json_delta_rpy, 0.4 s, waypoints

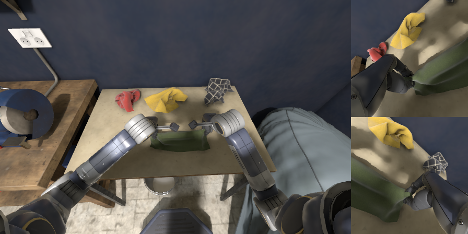R 471 -164 859, -1 0 -100, 100 0 -1, 1, tips 14 35 125, 22 49 125, 8 52 127, -12 47 122, -28 49 109. L 464 70 860, 0 0 -100, -100 0 0, 2, tips 13 -35 125, 21 -52 126, 5 -53 126, -13 -47 122, -28 -49 109. Base. Head -3 50. Camera 111 -4 1402, 64 -3 -77, -5 -100 0

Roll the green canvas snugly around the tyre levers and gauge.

{"right": {"position": {"x": 1.4, "y": -1.4, "z": 6.7}, "grip": 0.00, "thumb": {"thumb_x": 5.2, "thumb_y": 37.8, "thumb_z": -18.7}, "index": {"index_x": -3.9, "index_y": -19.3, "index_z": -9.2}, "middle": {"middle_x": -3.6, "middle_y": -12.5, "middle_z": -6.1}, "ring": {"ring_x": 0.0, "ring_y": 0.6, "ring_z": -0.1}, "little": {"little_x": 0.2, "little_y": 0.5, "little_z": 0.0}}, "left": {"position": {"x": 2.3, "y": -0.6, "z": 7.0}, "rotation": {"roll": -0.1, "pitch": 0.0, "yaw": 0.0}, "grip": 0.00, "thumb": {"thumb_x": 5.9, "thumb_y": -36.6, "thumb_z": -17.1}, "index": {"index_x": -1.5, "index_y": 21.7, "index_z": -9.9}, "middle": {"middle_x": 0.0, "middle_y": 12.6, "middle_z": -6.5}, "ring": {"ring_x": 0.0, "ring_y": -0.6, "ring_z": -0.1}, "little": {"little_x": 0.3, "little_y": -0.3, "little_z": -0.3}}, "base": {"forward": 0.2, "left": 0.0, "turn_left": 0.0}}
